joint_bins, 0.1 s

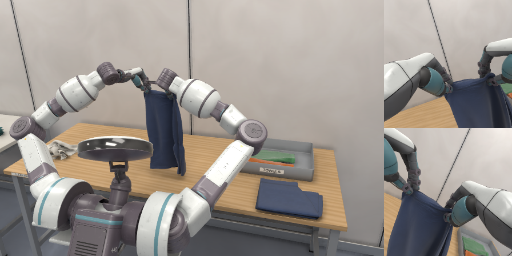R joints 150 29 -74 98 56 -82 70, 831 28 1279, 46 17 -87, 88 -1 47, 4, tips 22 48 152, 30 72 154, 5 71 154. L joints -28 129 104 99 73 -62 57, 837 168 1304, 44 -36 -82, -88 1 -47, 0, tips 21 -47 154, 30 -67 156, 5 -68 155. Torso joints 252. Base. Camera -714 -531 1799, 88 26 -40, 27 -96 -2

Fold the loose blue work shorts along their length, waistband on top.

127 126 127 122 125 132 125 0 128 128 128 128 128 128 128 128 128 127 131 126 121 129 131 125 0 128 128 128 128 128 128 128 128 128 128 128 128 128
